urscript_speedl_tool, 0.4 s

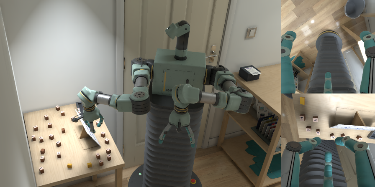R -208 1165 1386, 8 98 17, -4 -17 98, 37, tips 0 -27 147, 23 13 147, -23 13 147. L 204 1003 1143, 0 100 0, -93 0 -37, 142, tips 0 82 147, 71 -41 147, -71 -41 147. Base. Camera 1361, 2 56 83, 100 -4 0

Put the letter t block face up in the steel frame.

speedl(in_tool([-0.029, -0.110, 0.043, 0.06, 0.24, -0.66]), a=5) # right
rq_move(189) # right
set_thumb([0.000, 0.000, 0.000]) # right
set_index([0.000, 0.000, 0.000]) # right
set_middle([0.000, 0.000, 0.000]) # right
speedl(in_tool([0.001, -0.002, 0.000, 0.00, 0.00, 0.00]), a=5) # left
rq_move(0) # left
set_thumb([0.000, 0.000, 0.000]) # left
set_index([0.000, 0.000, 0.000]) # left
set_middle([0.000, 0.000, 0.000]) # left
set_base([0.000, 0.000, 0.000])
